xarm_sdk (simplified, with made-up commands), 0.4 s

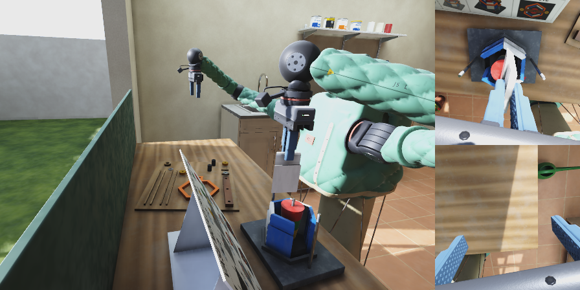R 568 -558 1174, 0 0 -100, 0 -100 0, 110. L 622 357 1144, 0 0 -100, -25 -97 0, 9. Camera 991 786 1344, -37 -87 -32, -92 38 3
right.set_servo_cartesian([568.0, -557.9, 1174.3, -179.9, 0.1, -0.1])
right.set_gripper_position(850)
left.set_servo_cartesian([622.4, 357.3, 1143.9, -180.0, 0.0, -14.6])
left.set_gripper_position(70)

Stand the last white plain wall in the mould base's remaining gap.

right.set_servo_cartesian([567.9, -557.1, 1175.0, -180.0, 0.1, 0.0])
left.set_servo_cartesian([598.2, 420.1, 1131.8, -179.7, 0.2, -4.0])
left.set_gripper_position(0)
